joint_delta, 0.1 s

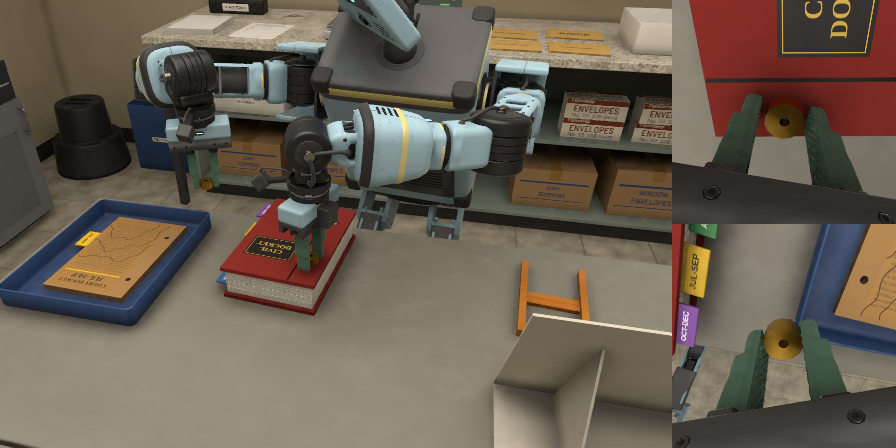R joints 133 55 -79 109 102 -106 -158, 477 -284 141, 0 0 -100, 55 -84 0, 25. L joints 132 2 -90 67 99 -93 144, 567 -30 83, 0 -1 -100, -98 19 0, 34. Torso joints 322. Base. Camera 1272 280 632, -79 -30 -53, -35 94 -1

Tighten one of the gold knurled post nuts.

R499500499500499501500475 L497500503501496499641466 B500500500
